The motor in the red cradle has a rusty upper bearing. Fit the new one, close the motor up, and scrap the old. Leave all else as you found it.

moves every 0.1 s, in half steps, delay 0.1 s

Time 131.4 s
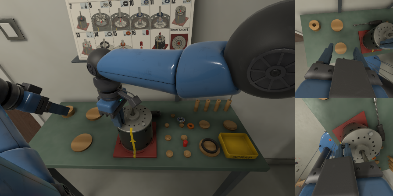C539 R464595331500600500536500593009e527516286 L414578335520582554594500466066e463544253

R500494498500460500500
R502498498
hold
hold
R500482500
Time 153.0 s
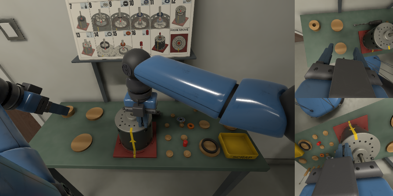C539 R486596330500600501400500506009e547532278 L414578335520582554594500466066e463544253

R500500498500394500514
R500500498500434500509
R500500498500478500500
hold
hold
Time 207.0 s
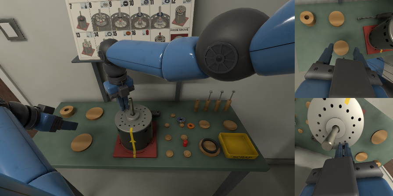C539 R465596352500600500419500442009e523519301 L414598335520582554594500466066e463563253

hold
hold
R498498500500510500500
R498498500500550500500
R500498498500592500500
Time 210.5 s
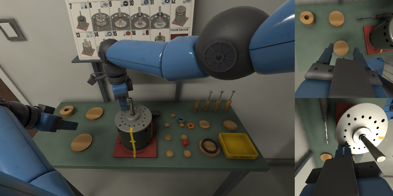C539 R465596352500600500536500407009e523518301 L414598335520582554594500466066e463563253

R500498498500386500500
R500498498500386500500
R500498498500386500500
R502498498500386500500
R502498498500386500500
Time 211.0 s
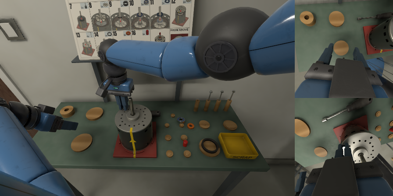C539 R465596352500600500599500488009e523519301 L414598335520582554594500466066e463563253

R502498498500386498500
R502498498500386498500
R502498498500386500500
R502498498500386500500
R502498498500386498500
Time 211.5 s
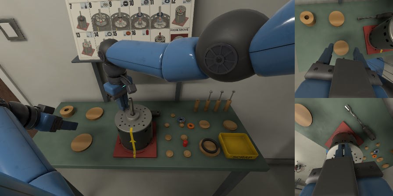C539 R465596352500600500564500576009e524519300 L414598335520582554594500466066e463563253

R502498498500386498500
R502498498500386498500
R502498500500388500500
R502498500500388500500
R502498500500386500500
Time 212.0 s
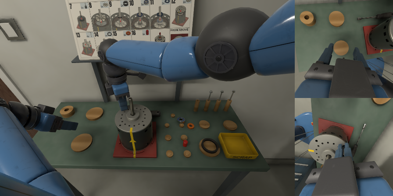C539 R465596352500600500452500588009e523519300 L414598335520582554594500466066e463563253

R502498500500386500500
R502498500500388500500
R502498500500386500500
R502498500500386500500
R502498500500388500500
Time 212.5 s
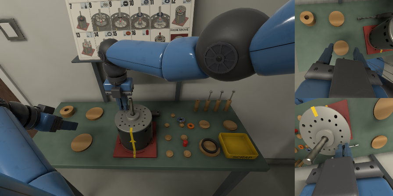C539 R465596352500600500400500498009e523519300 L414598335520582554594500466066e463563253

R502498500502396500515
R500498500502434500509
R500498500500478500500
hold
hold
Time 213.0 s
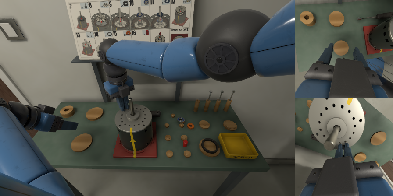C539 R465596352500600500420500440016e524519300 L414598335520582554594500466066e463563253

R500500500
R500500500500508500500
R500500500500548500500
R500500500500590500500
R500500500500610500500
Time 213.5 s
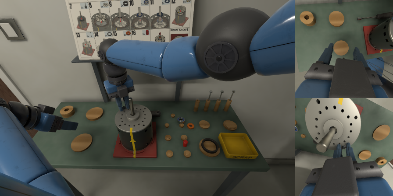C539 R465596352500600500411500454018e523519301 L414598335520582554594500466066e463563253

R500498500500614500500
R502498498500614500500
R502500498500612500500
R500500500500612500500
R500500500500614500500
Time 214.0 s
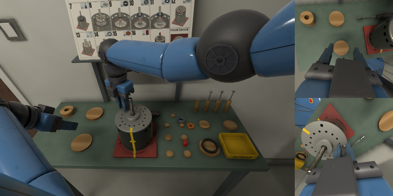C539 R465596352500600500424500565018e524519300 L414598335520582554594500466066e463563253

R500498500500614500500
R500498500500614500500
R500498500500614500500
R502500498500612500500
R500500500500612500500
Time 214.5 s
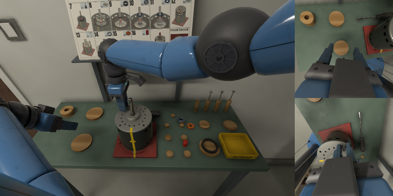C539 R465596352500600500523500597018e523519301 L414598335520582554594500466066e463563253

R500500500500614500500
R500498500500614500500
R502500500500614500500
R500500500500612500500
R500500500500612500500
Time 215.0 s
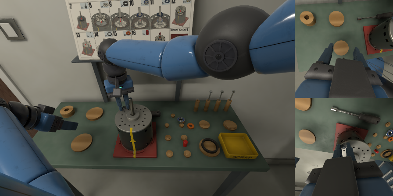C539 R465596352500600500594500535018e523518301 L414598335520582554594500466066e463563253

R500498500500614502500
R500500498500614500500
R500500498500612500500
R500498500502612500500
R502500500500614500500
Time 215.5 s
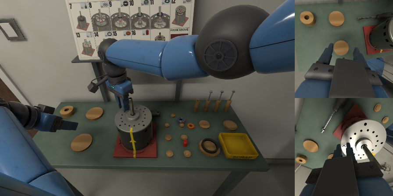C539 R465596352500600500567500426018e523518301 L414598335520582554594500466066e463563253

R500498500500606500482
R500500500500564500500
R500500500500522500500
hold
hold
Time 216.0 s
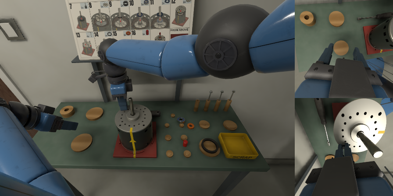C539 R465596352500600500511500401009e523518301 L414598335520582554594500466066e463563253

hold
R500500498500452500500
R500500498500402500500
R500500498500388500500
R500500498500388500500
R502500498500386500500
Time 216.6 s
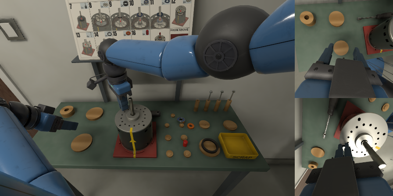C539 R465596352500600500564500423009e523518301 L414598335520582554594500466066e463563253

R502500498500386500500
R502500498500388500500
R502500498500388500500
R502500498500386498500
R502500498500386498500
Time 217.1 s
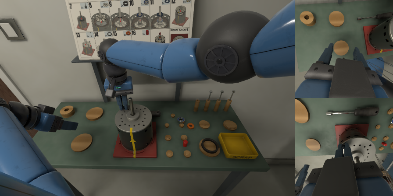C539 R465596352500600501598500521009e524520300 L414598335520582554594500466066e463563253

R502500498500388498500
R502500498500388498500
R502500498500386498500
R502500498500386498500
R502498498500386500500
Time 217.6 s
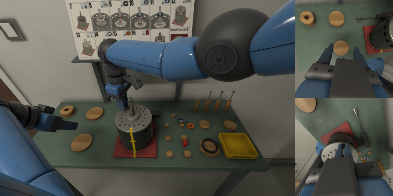C539 R465596352500600501526500597009e523519300 L414598335520582554594500466066e463563253

R502498500498386500500
R502500500500388498500
R502500500500388500500
R502500500500388500500
R502500500500386500500
